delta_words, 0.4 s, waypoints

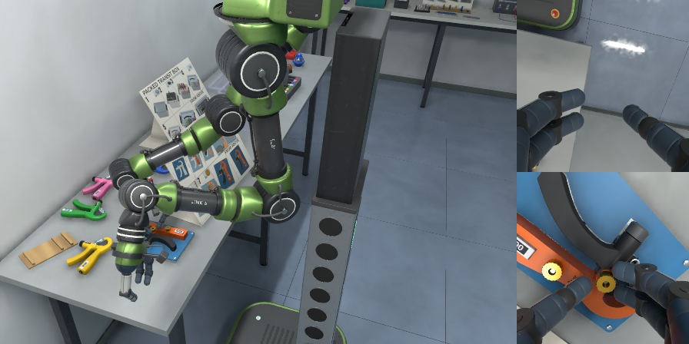R -315 982 1089, -2 100 -2, -87 -3 -49, 18, tips 0 -18 145, 12 17 147, -12 17 147. L -264 838 714, 1 100 2, -22 2 -98, 33, tips 0 26 146, 12 -24 146, -12 -24 146. Base. Camera 1035, 1 57 82, 100 -3 0

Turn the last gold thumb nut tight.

R left 2 up 1 away 2 tipaway 1 ccw 57 close 1t500500500i500500500m500500500 L right 0 close 1t500500500i500500500m500500500 B500500500
